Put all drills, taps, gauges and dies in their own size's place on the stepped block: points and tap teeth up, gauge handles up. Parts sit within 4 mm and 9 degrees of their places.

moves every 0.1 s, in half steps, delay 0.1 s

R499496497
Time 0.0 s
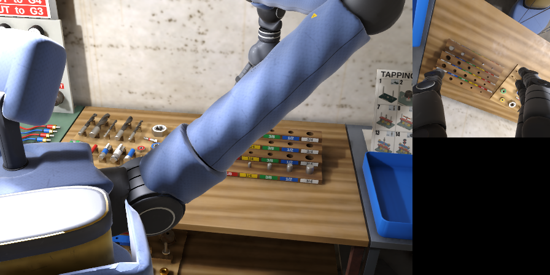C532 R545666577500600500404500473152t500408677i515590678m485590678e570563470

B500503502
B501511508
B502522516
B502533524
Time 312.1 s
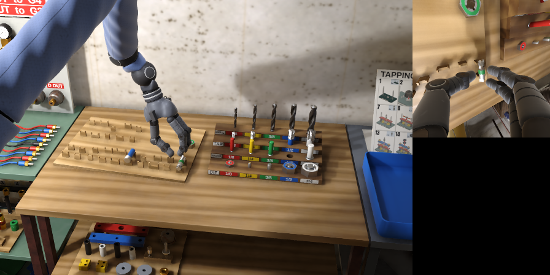C532 R479720591538589477585456471022t500477676i515522678m485522678e449563532

R497498497498482489500
R500498496498490495500
hold
hold
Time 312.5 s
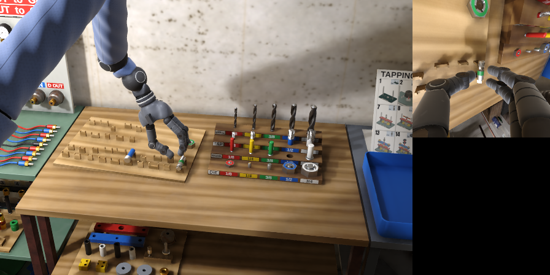C532 R478721591547586480585450482022t500477676i515522678m485522678e443562536

hold
hold
hold
R499496497
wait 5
R506508496502502501500
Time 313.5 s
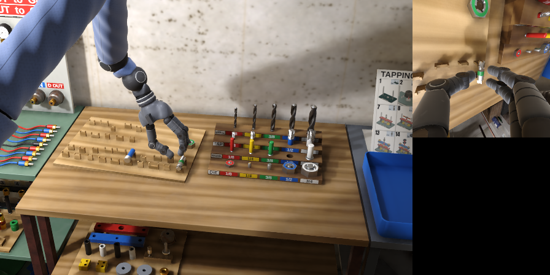C532 R478721591546586480585450482022t500477676i515522678m485522678e443562536

R513518494
R516524493
R515522495
R513518494
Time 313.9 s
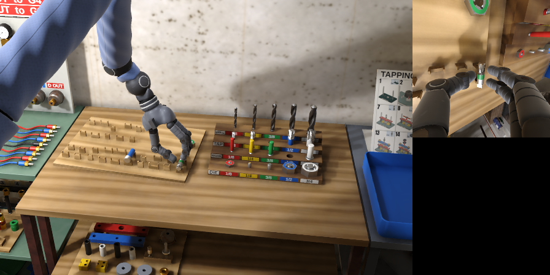C532 R481726590546586480585450481022t500477676i515522678m485522678e445565536

R509514493
R504506495
hold
hold
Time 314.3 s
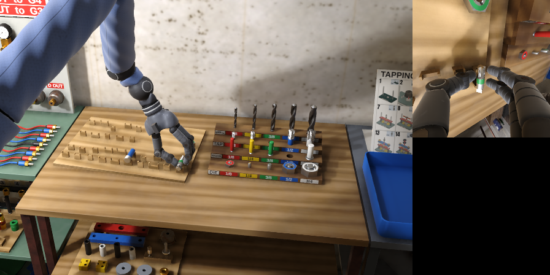C532 R483729590546586480585450481022t500477676i515522678m485522678e446567537

hold
Rt500504500i500495500m500496500
hold
Rt500504500i500495500
Rt500504500i500495500m500496500
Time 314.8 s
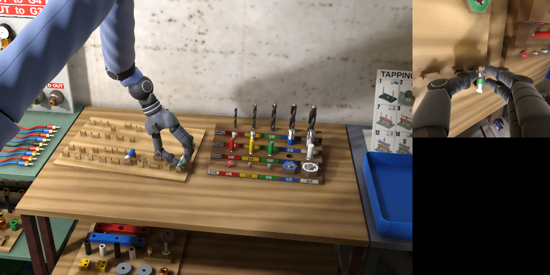C532 R483729590546586480585450481016t500480676i515518678m485519678e446567537

Rt500499500i500499500m500496500
Rt500502499i500498499m500499500
Rt500508497i500494497m500496498
Rt500513495i500491496m500493497
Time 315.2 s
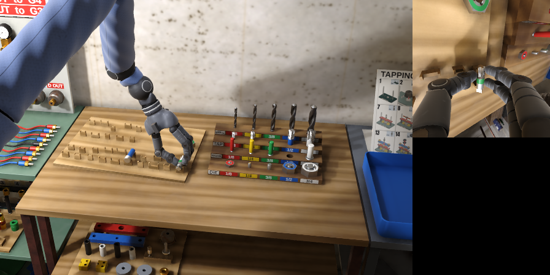C532 R483728590546586480585450481014t500480677i515517678m485517678e446567537

Rt500514494i500490496m500491496
Rt500509497i500494498m500495498
hold
hold
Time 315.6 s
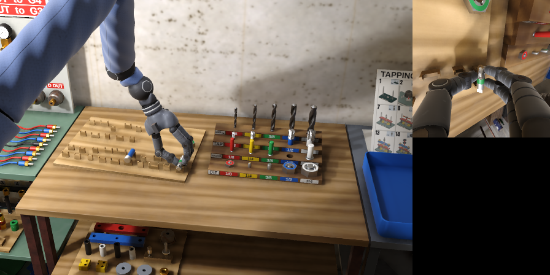C532 R483729590546586480585450481012t500482676i515516678m485517677e446567537

R500480496m500494498
R501460496
R505440498506500500500
R510430497515500501500
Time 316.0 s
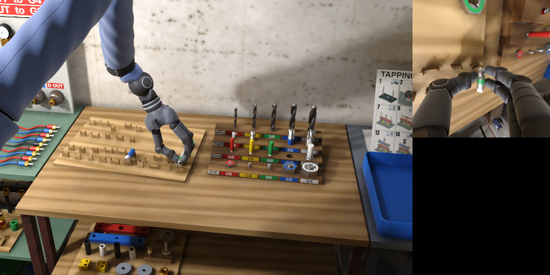C532 R483724590546587480585451481012t500482676i515516678m485517677e446564536

R519442496525498503500t500510496i500492498m500493498e513448443
R526462495533498504500t500512495i500491497m500492497e528458434
R530474494536496505500t500513495i500490497m500491497e546470425
R531480497538496506500m500490497
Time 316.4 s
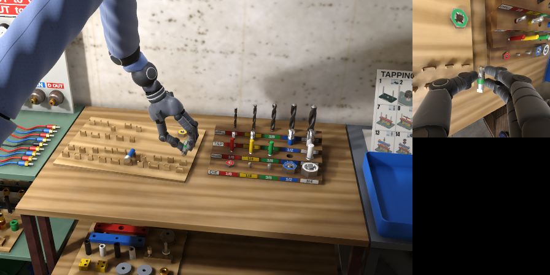C532 R487713590544590498586457472012t500482676i515516678m485517678e448552522

R532480495538494506500i500490496
R530480494537494504500
R530480494537492504500
R529480496539492504500
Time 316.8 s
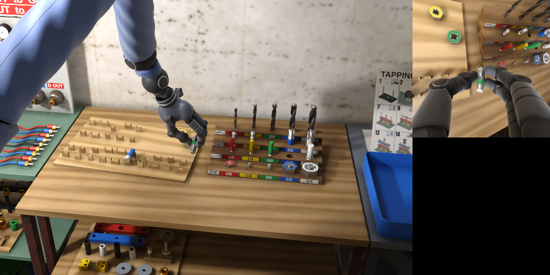C532 R494710590541588525589468466012t500482676i515516678m485517678e459546504

R532482495539490504500
R532482495539490504500
R532482495537490504500
R531482497537488504500
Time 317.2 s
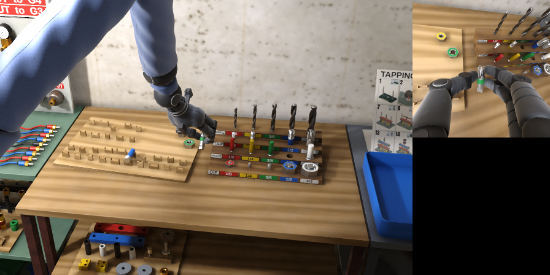C532 R501707590536578551592481465012t500482676i515516678m485517678e470546486

R530484499538488502500e550534448
R533484498538488502500e549542457
R537484499538486502500e559556452
R542482501539486500500e568572451
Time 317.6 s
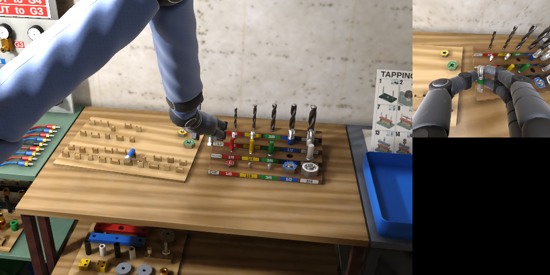C532 R508704591530562573595491469012t500482676i515516678m485517678e479551473

R549484502537486499500
R554486504537484499500
R564490507537484497500e554590506
R576490510537484497500e544590530
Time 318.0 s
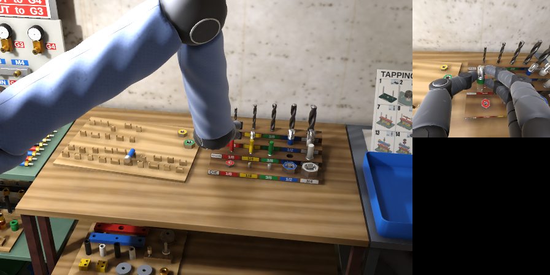C532 R519700592521540589598498478012t500482676i515516678m485517678e492565462

R589492515536484497500
R601494517532486495500
R606496519525488497500
R604500521518492498500
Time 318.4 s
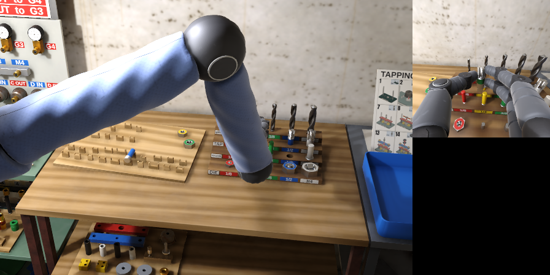C532 R540699595511518598599500489012t500482676i515516678m485517678e501584465

R586516527511496498500
R564532533507498498500e522598532
R538542536e517590534
R517546534501500498500e510578534
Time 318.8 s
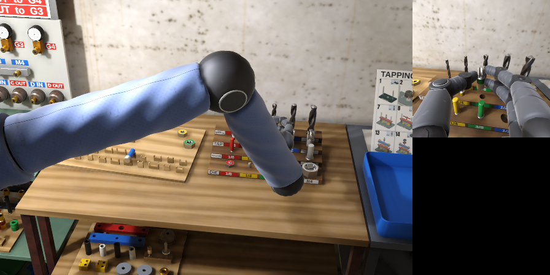C532 R557704601506510599600500494012t500482676i515516678m485517678e507602469

R504540527e504560534
R500532522
R498516512
R496504505
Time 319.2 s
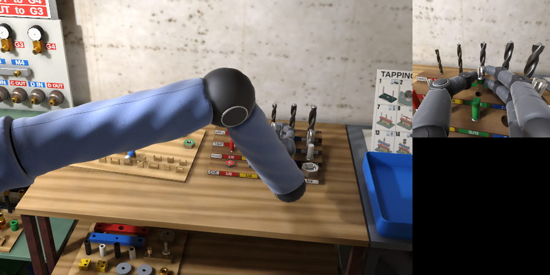C532 R559713606506510599600500494012t500482676i515516678m485517678e508613475

hold
hold
hold
hold
R495496502i500491497m500490496
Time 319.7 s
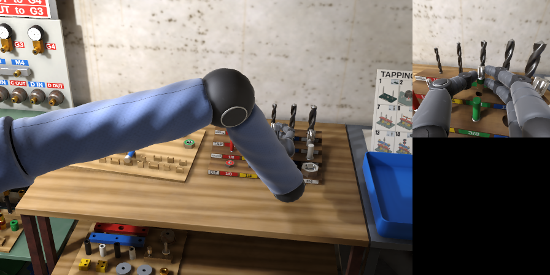C532 R559713607506510599600500494012t500482676i515516678m485517678e508614475

hold
hold
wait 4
R496498499499500502500
R496500499497500501500
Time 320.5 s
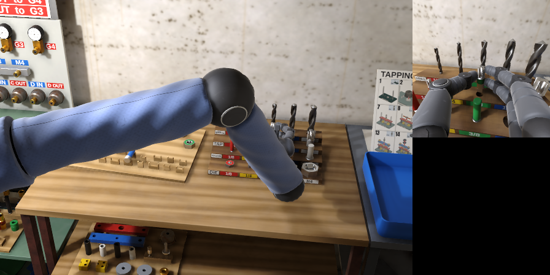C532 R558713607506510599600500494012t500482676i515516678m485517678e508614475

R496502499497502501500
R496502499497502501500
R496504499497500501500
R496504499
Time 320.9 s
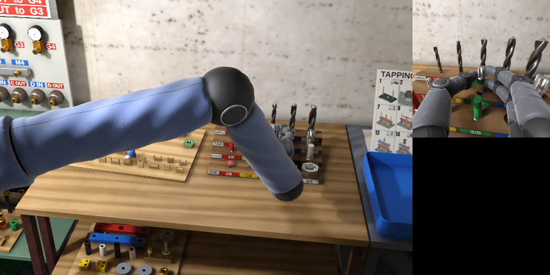C532 R558714607507512599600501493012t500482676i515516678m485517678e508613475

R496506499
R498506499
R497508501
R497508501
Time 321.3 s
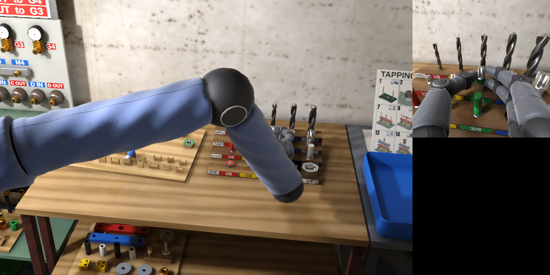C532 R558716607507513599600501493012t500482676i515516678m485517678e508614476

hold
R496500499
hold
hold
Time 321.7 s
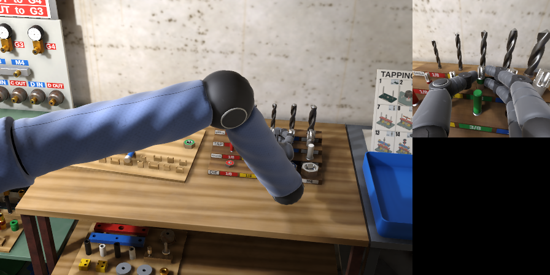C532 R558718607507513599600501493012t500482676i515516678m485517678e508616477

Rt500509497i500493498m500492497
Rt500503499i500498499m500497499
Rt500499500i500501500m500501500
Rt500498500i500502500m500502500
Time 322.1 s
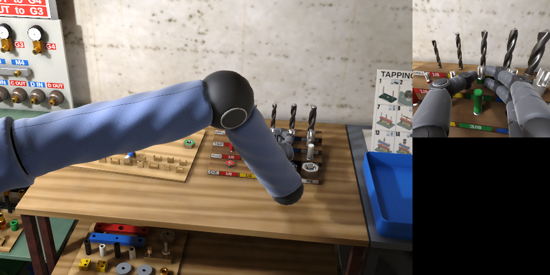C532 R558718607507513599600501493013t500481677i515517678m485517678e508616477

Rt500497500i500503500m500503500
Rt500496500i500504500m500504500
Ri500505500m500504500
hold
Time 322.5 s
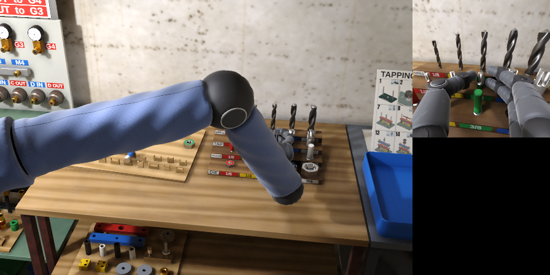C532 R558718607507513599600501493021t500477677i515520678m485521678e508616477

Rt500499500
hold
R497494497
R496488483
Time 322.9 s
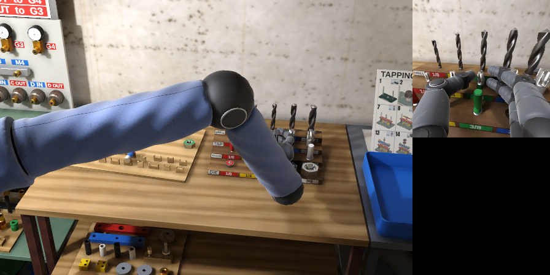C532 R558718607507513599600501493024t500476677i515523678m485523678e508616477

R494482470
R497480464
R496482466
R496488481
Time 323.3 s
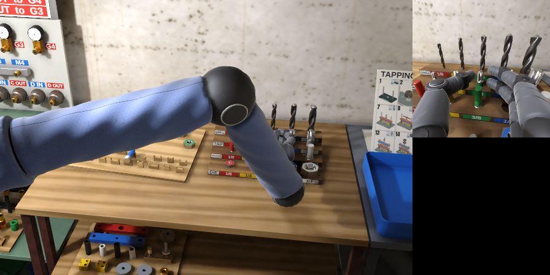C532 R558715601507513599600501493024t500476677i515523678m485523678e508612473

hold
hold
hold
R493484484i500499500m500499500
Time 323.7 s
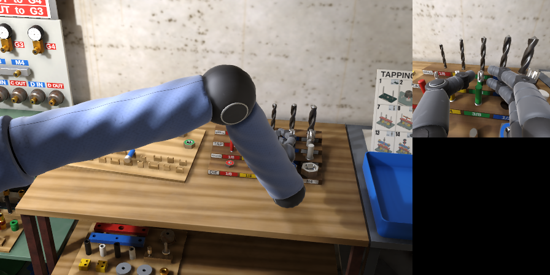C532 R558714599507513599600501493024t500476677i515523678m485523678e508611472

R488470470
R466462466494502500500e498456467
R437464474487502501500e487430472
R420470486482502502500
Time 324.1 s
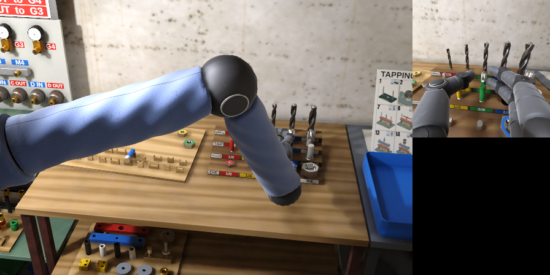C532 R553709594508516598600501492024t500476677i515522678m485522678e508603467

R408482501478502500500
R400490509476502501500
R394490508473502503500
R392488508471504502500
